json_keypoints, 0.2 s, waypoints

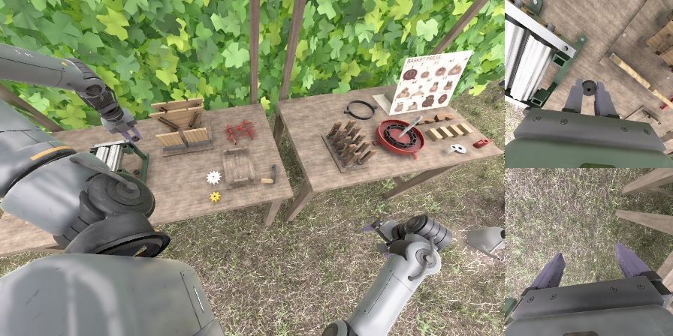R 628 -132 62, 0 0 -100, 0 100 0, 94. L 29 722 184, 0 0 -100, 100 8 0, 25. Base. Head 57 60. Camera 196 56 744, 27 42 -87, 84 -54 0
{"right": {"points": [627.5, -132.6, 182.5, 627.5, -189.5, 62.4, 627.5, -75.5, 62.5]}, "left": {"points": [28.5, 722.0, 304.0, 50.9, 723.6, 184.0, 6.6, 720.3, 183.9]}, "base": [0.0, 0.0, 0.000], "head": [0.999, 1.051]}

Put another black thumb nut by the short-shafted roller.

{"right": {"points": [627.6, -132.3, 182.3, 627.6, -189.3, 62.3, 627.6, -75.3, 62.4]}, "left": {"points": [-12.2, 743.5, 307.0, -3.2, 747.4, 186.9, -22.5, 740.6, 187.0]}, "base": [0.1, 0.0, 0.000], "head": [0.998, 1.051]}
